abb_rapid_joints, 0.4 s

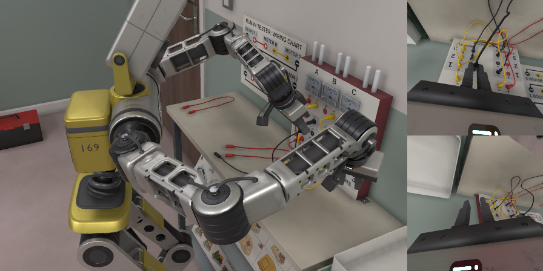R joints 107 62 -90 86 109 -80 -27, 522 -300 234, 29 37 -88, -79 61 0, 23. L joints 112 3 -98 86 78 -88 95, 508 -36 219, 56 13 -82, -22 98 1, 10. Torso joints 343. Base. Camera 111 -972 798, 10 85 -52, 99 -13 -1
T_ROB_R: MoveAbsJ [106.7,61.8,-90.5,85.8,109.4,-79.6,-27.0], vmax, fine, tool0;
T_ROB_R: g_MoveTo 23.5;
T_ROB_L: MoveAbsJ [112.3,3.2,-98.3,86.4,77.9,-87.9,95.1], vmax, fine, tool0;
T_ROB_L: g_MoveTo 10.0;
Set_torso [343.5];
Set_base [0.0,0.0,0.0];

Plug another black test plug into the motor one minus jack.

T_ROB_R: MoveAbsJ [106.7,61.9,-90.5,85.8,109.5,-79.6,-27.1], vmax, fine, tool0;
T_ROB_L: MoveAbsJ [104.7,-1.6,-102.5,70.7,72.8,-82.6,91.4], vmax, fine, tool0;
T_ROB_L: g_MoveTo 0.3;
